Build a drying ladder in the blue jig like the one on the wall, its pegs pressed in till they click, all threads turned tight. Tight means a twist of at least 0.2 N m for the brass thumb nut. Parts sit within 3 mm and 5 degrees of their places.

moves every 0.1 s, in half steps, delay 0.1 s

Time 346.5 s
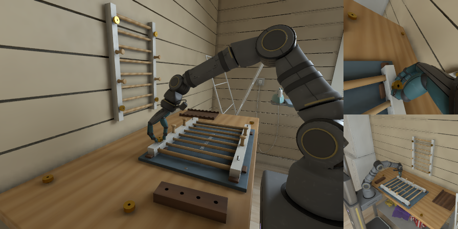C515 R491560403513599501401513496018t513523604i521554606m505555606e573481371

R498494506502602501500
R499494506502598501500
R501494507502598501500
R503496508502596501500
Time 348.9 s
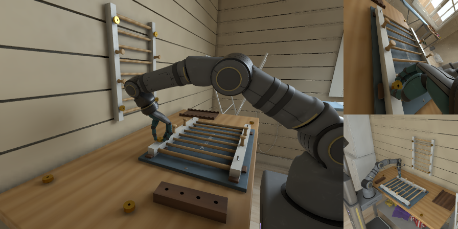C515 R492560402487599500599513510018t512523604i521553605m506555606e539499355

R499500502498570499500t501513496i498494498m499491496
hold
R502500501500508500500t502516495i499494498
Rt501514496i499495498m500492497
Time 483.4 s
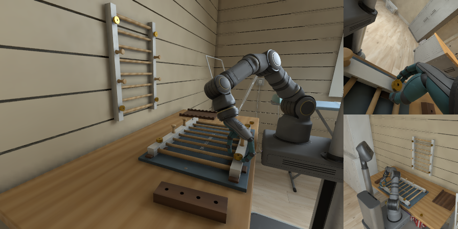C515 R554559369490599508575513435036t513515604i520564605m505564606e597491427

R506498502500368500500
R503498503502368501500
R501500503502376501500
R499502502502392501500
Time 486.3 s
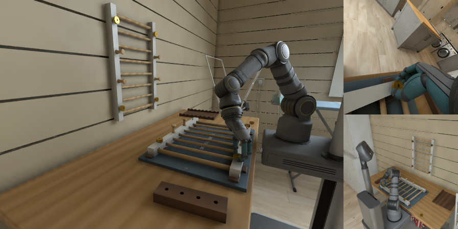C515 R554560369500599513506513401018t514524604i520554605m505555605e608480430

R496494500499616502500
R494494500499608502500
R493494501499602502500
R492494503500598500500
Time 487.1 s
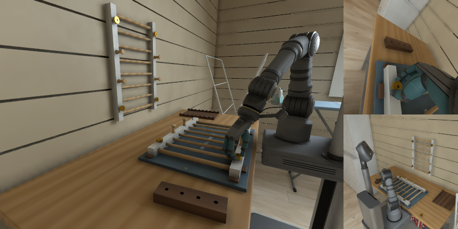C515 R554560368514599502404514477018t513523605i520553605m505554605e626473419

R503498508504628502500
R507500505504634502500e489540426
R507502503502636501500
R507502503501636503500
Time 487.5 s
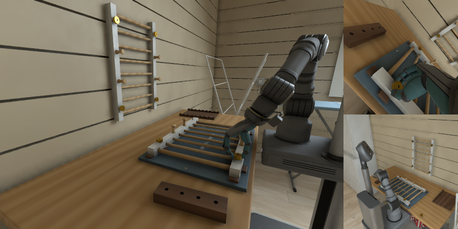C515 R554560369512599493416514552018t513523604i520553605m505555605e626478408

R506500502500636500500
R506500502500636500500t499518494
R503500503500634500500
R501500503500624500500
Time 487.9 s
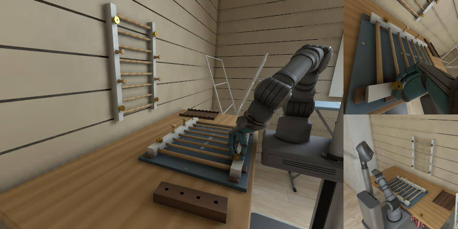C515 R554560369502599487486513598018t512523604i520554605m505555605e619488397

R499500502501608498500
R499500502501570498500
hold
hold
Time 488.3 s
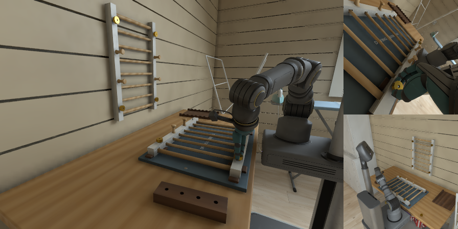C515 R554560369494599489552512585018t511524604i520554605m505556605e610498394

R500500500497500501500t501514496i500495499
Rt501516495i499494499
Rt501517494i499494498m500488495
Rt501513496i499495498m500491496
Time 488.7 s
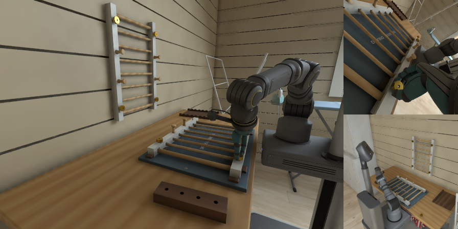C515 R554560369493599489555513583018t511524604i520554605m505556605e609499394

Rt500504499i500498499m500497499
Rt500499500i500501500m500501500
R499498502500498500500t500499500i500501500m500501500
R499498502500490500500t500498500i500502500m500501500
R501498503500460500500t500497500i500502500m500502500
R502496501499424502500t500494500i500506500m500505500
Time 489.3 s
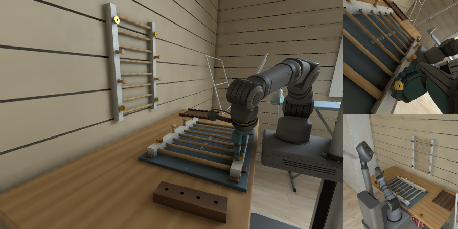C515 R554560369493599489553513584022t511522604i520556605m505558605e609499394

R502494501499392502500t501494500i500507500m500506500
R503494499500376500500m500504500
R503496499500368500500
R501498498500366500500
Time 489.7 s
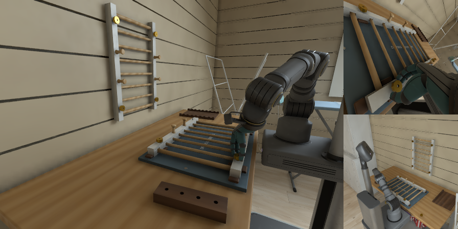C515 R554560368500599487497513599034t512516604i520563605m505564605e618490396

R500498500500366500500
R500498500500368500500
R497496501500368500500
R495494502498368499500
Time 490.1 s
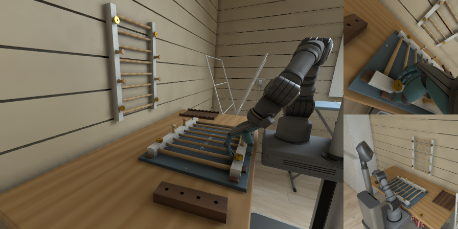C515 R555560368510599492423513562035t512516604i520563605m505564605e626479406

R492494503498372499500
R492496503498378499500
R496496500497388501500
R496496498497398501500
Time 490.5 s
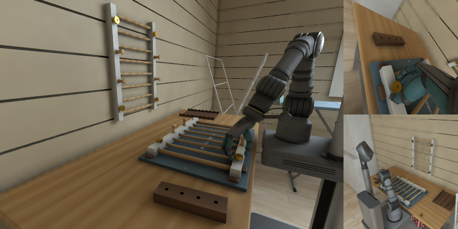C515 R554559368514599502402514486035t512516604i520563605m505564605e627473418

R499496497497402501500
R502496496500400500500
R503496499498392499500
R504498502498384499500
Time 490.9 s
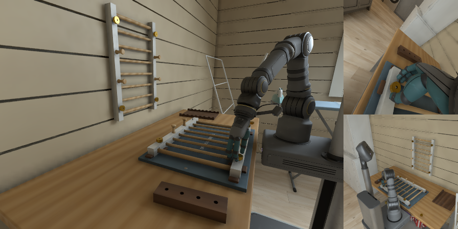C515 R554558368508599511436514424035t512516604i520563605m505564605e621474426

R503500508498376499500e433530520
R503504510498370499500
R503504510499366497500
R501504507499366497500
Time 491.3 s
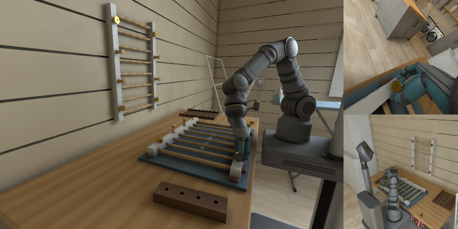C515 R555559368500599514499514401035t512516604i520563605m505564605e612478429

R502502505498366499500
R503502503498366499500
R503500503500366500500
R503498503500366500500
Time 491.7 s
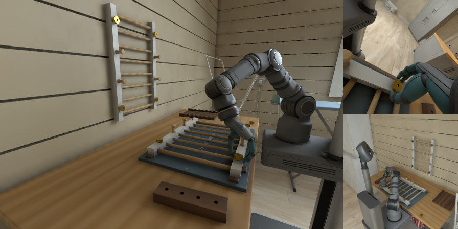C515 R554559369490599508574513435035t512515604i520563605m505564605e598490426

R504498502500366500500
R504500502500368500500
R502502501502378501500
R499502502502394501500
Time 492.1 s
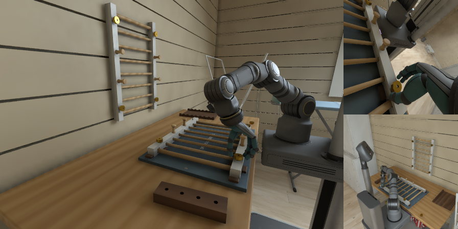C515 R555560369487599497598513513035t512515604i520563605m505564605e592501416

R499502502502430501500
hold
R501500503500492500500
R501498503
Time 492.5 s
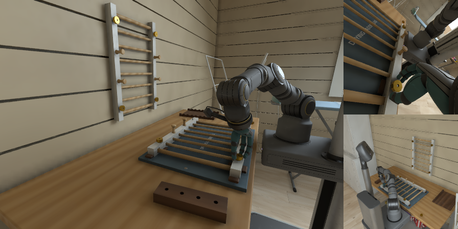C515 R555560369490599493580513559035t512515604i520563605m505564605e593503411

hold
Rt501503500i500498500m501497499
Rt501505500i500496500m501495499
R498500504499502502500m500495500
Rt500504500i500496500m500496500
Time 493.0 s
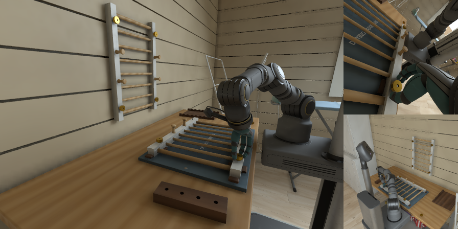C515 R555560369490599492580513559031t513518604i520562605m506562605e593503411

Rt500503500i500496500m500496500
R502500501500504500500t500503500i500496500m500495500
R502500501500512500500t500498500i500496500
R502498501498542499500i500496500m500501500
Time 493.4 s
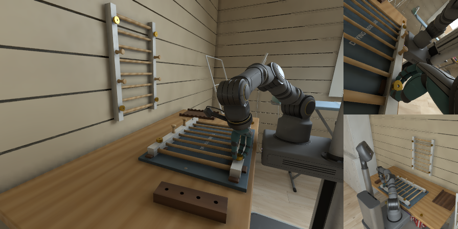C515 R554560369489599492580513558023t513521604i520557605m506557605e593502412

R502498501498576499500t500501500i500501500m500499500e496492516
R500498500498606499500t501511498i499497499m500495498
R500498500501622498500t502519495i498493498m499491497
R499498502499630497500t502520494i498491498m499490496
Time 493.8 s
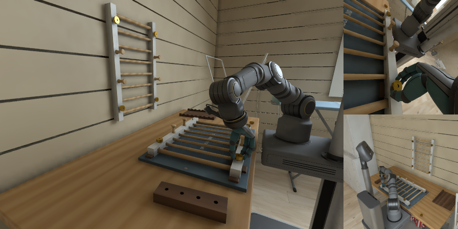C515 R555560369487599497597513521022t513521604i520556605m506556605e593501415

R499498502499632497500t502521493i498490497m499488495
R498500504499634497500t502523492i499489497m500488495
R497500503499634497500
R496500505498634499500
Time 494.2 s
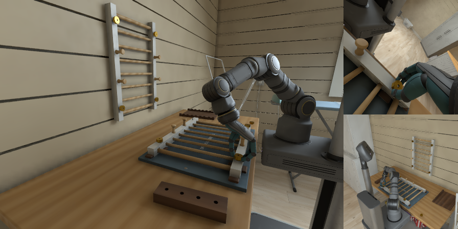C515 R555560369490599507581512442019t513523604i520554605m505555605e596492425

R496498505498632499500
R497498503497632501500
R497496501497630501500
R498494499499624502500
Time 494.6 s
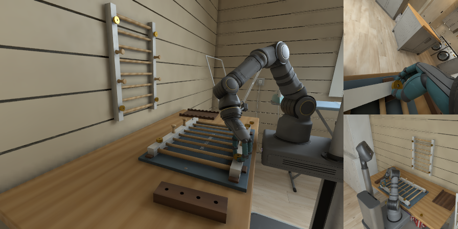C515 R554560369500599510499510401018t513524604i521554605m506555605e612477430

R499494497497612501500
R499494497499600502500
R498494499499592502500
R497494501499586502500
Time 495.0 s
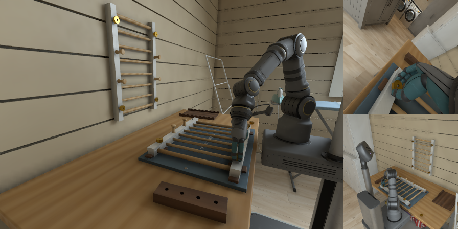C515 R554560368506600508440510420018t512524604i521554605m506555605e621473427

R495494502497584501500
R494496504499584502500
R493494506499586502500
R498496506501596503500
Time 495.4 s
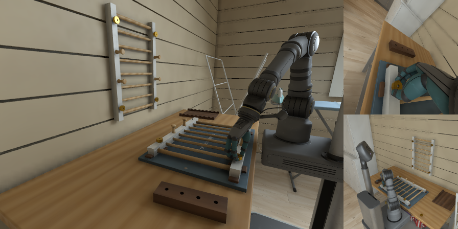C515 R554560368509600503408509463018t512524604i521554605m506555605e628472421

R500496504501608503500e511518442
R505500504504620502500t503519493i498492497m499489495
R507500503501628503500t503515496i498494498m499491497
R507502503501632503500t503517494i498493497m499490496
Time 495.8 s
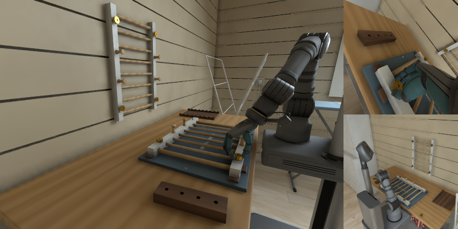C515 R554560368508600497404509527018t512524604i521554605m505555605e630475411

R506500502501632503500t503520493i498491497m500488495
R501500503502622501500t502522491i498489496m500487494
R498500504503606499500t501515495i499492497m500490496
R498500504501568498500t502514496i499493498
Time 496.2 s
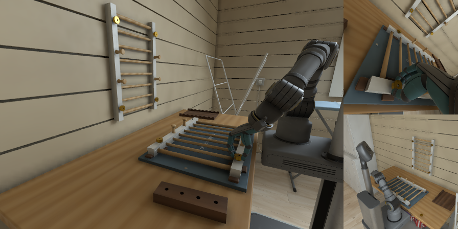C515 R555560368502600493455508589018t513524604i520555605m505556605e624485398

R500498504501532498500t504515495i498493498
R500498504t506518494i498492497m500488495
Rt507521493i498491497m500487495
Rt507522492i498490496m499486494
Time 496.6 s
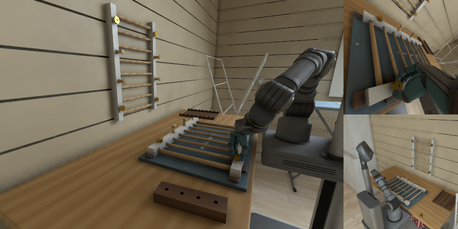C515 R554560368501600493484507598018t510524604i521554605m505556605e620491394

Rt508522492i497490497
R501498503500508500500
R503498503500516500500
R503498503500522500500
R501498503500522500500
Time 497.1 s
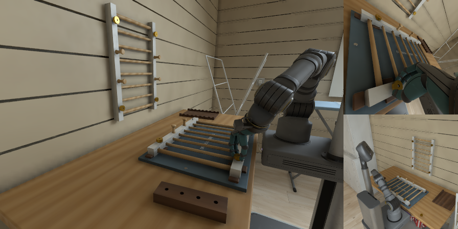C515 R554560368501600493488507599018t511524604i520554605m504555605e619491394

R501498503500522500500
R500498504500522500500
R501498503500524500500
R501498503498524499500
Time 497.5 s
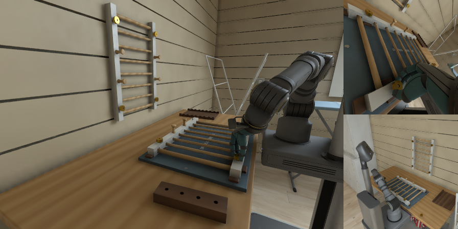C515 R554560369500600493501507600018t510524604i520554605m504555605e617494393

R501500503498524499500t509522492i498488496m501489495
R499500502500522500500
R499500502500522500500
R499498502500522500500
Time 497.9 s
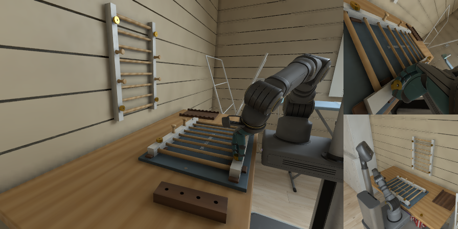C515 R555560369499600493516507598017t510524604i520554605m506553604e615496392

R499498502498522499500
R498500504500522500500
R498500504500518500500
R499500502500514500500t511522492
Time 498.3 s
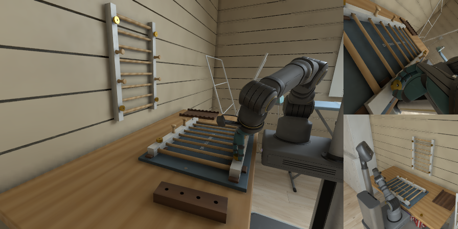C515 R555560369498600493529507596017t509524604i521554605m506554604e613498392

R499498502498510499500
R499498502498508499500t513523491m498490496
R499500502500508500500
R499500502500508500500
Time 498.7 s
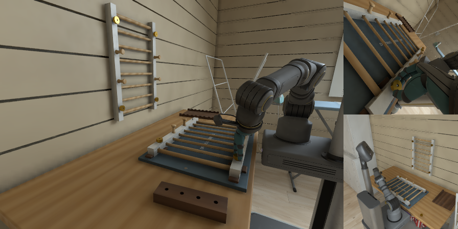C515 R555560369497600493535507593017t509524604i521554605m506554604e612499392

R498500504500508500500
R498498504500508500500
R498500504500508500500
R498500504498510499500t514522491i497488495
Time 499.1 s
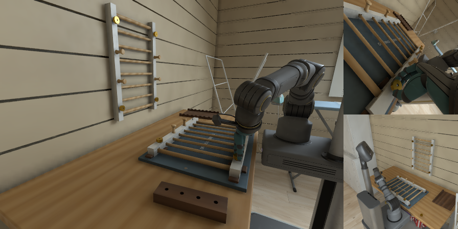C515 R555560369497600494539507592016t509525603i521554605m504553604e611500392

R498500504498510499500
R498500504500510500500
R498500504500508500500
R498500506500508500500i497486495m501493497
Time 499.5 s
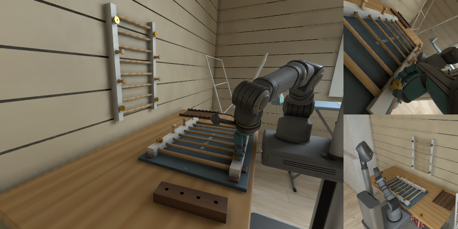C515 R555560368497600493544507590016t510525603i521555605m504551604e610501392

R498500506500508500500
R498500506500510500500
R496500505500510500500
R496500505500510500500
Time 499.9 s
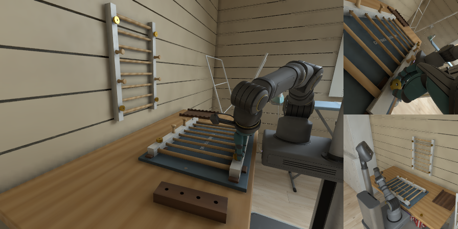C515 R555560368497600494547507588015t510525603i521555605m505551604e610501392

R496500505500508500500t514522491i496485495
R496498505500508500500
R496498505500508500500
R496500505499510502500
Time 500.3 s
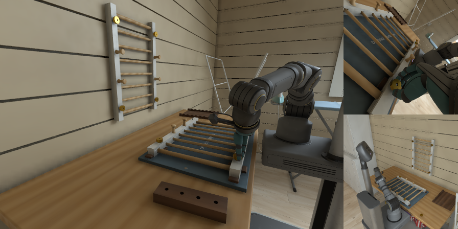C515 R555560368496600494551507586016t511525603i520556605m505551604e609502392

R494500508499510502500m499495498
R494500508500510500500
R494498508500514500500
R494498508500518500500i499485495m500498499
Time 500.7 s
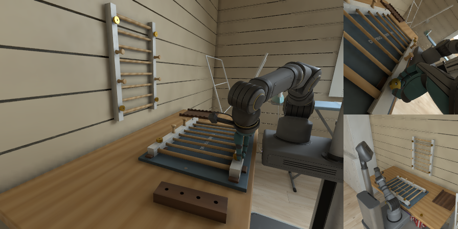C515 R555560368496600494556507583014t512525603i518556605m505549603e608502392

hold
R492500510500508500500
hold
hold
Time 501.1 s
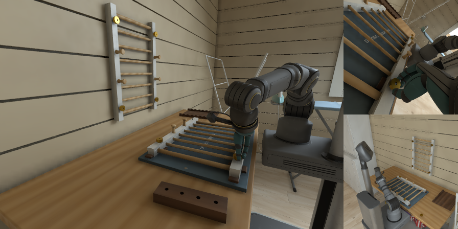C515 R555560368496600494561507579014t512526603i519556605m505549603e607503393

hold
R498500504500500500500
hold
hold
hold
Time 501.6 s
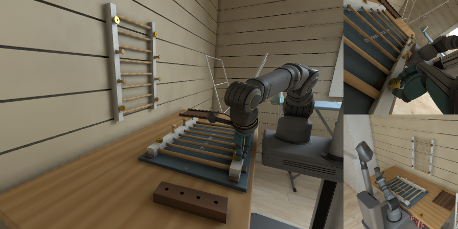C515 R556560367496600494561507579013t512526603i519556605m505548603e607503393

R499500502500500500500i499484494m500500501
hold
Rt511519493i498485495m500496498
hold
hold
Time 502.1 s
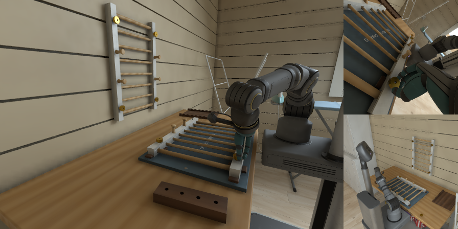C515 R556560367496600494561507579012t514527603i520556605m505547603e607503392

Rt505509497i500492498m500501500
Rt500500499i501500500m500503502
Rt500499500i501501500m500504502
Rt501498500i500501500m500504501
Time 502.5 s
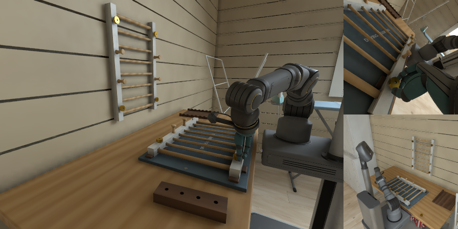C515 R556560367496600494561507579013t513526603i520557605m505546602e607503392

R498498506t501498500i500502500m500504501
Rt502498500i500502500m500503500
Rt501491501i500509500m500512502
Rt501488501m500516502
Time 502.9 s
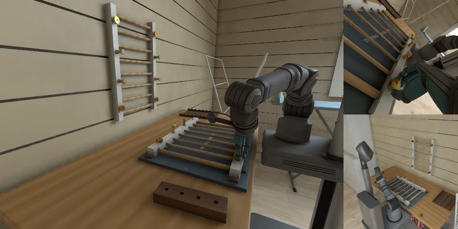C515 R556560367496600494561507579023t514521604i520561605m505553603e607503392

Rt500488501i500505500
Rt499495500i501500500
Ri500499500m501502500
Rt499501500
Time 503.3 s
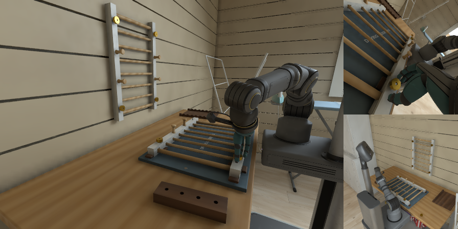C515 R556560368496600494561507579041t513512604i520566605m505566605e607503392

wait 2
R497482507499502502500t500501500
R495464511
R497450512
R503450510
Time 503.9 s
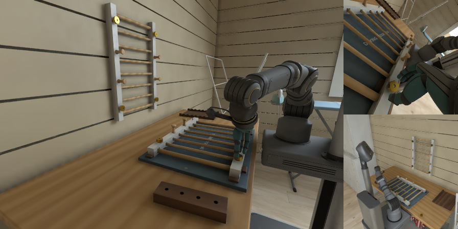C515 R555556369495600494562508578040t513513604i520566605m506566605e608502393

R506452507501502498500e494484519
R508456507500500500500e485478531
R504466506e486482529
R503482503499500502500
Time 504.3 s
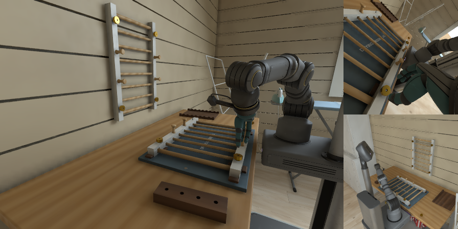C515 R556548370496600494562507578040t513513604i520566605m506566605e607499397

R502494501
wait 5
R498500504
hold
hold
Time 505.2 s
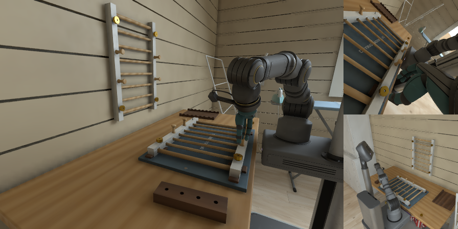C515 R556547370495600494562508578040t513513604i520566605m506566605e606497398

hold
hold
R502500501498496499500
R501500498496488500500
R499500491491476501500
